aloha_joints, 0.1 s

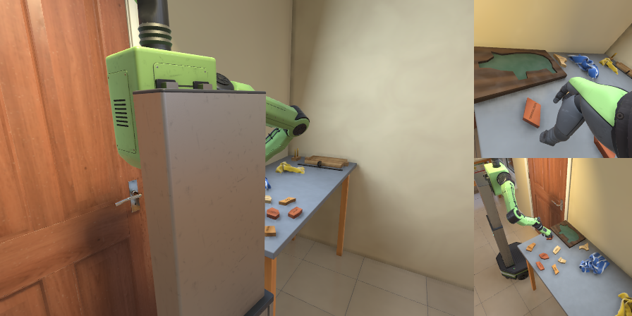R joints -53 71 112 -44 115, 285 -457 950, 8 13 -99, 67 -74 -4, 46, tips 15 5 124, 15 88 125, 6 44 74, -10 41 66. Torso joints 893. Base. Camera -448 290 1420, 67 -71 -23, -73 -68 -2
[-0.924, 1.248, 1.963, -0.762, 2.016, 0.48, 0.015, 0.005, 0.124, 0.015, 0.088, 0.125, 0.006, 0.044, 0.074, -0.010, 0.041, 0.066, 0.893, 0.000, 0.000, 0.000]

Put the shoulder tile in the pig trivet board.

[-0.922, 1.246, 1.962, -0.761, 2.014, 0.47, 0.014, 0.006, 0.124, 0.016, 0.089, 0.125, 0.006, 0.044, 0.075, -0.010, 0.041, 0.066, 0.893, 0.000, 0.000, -0.001]
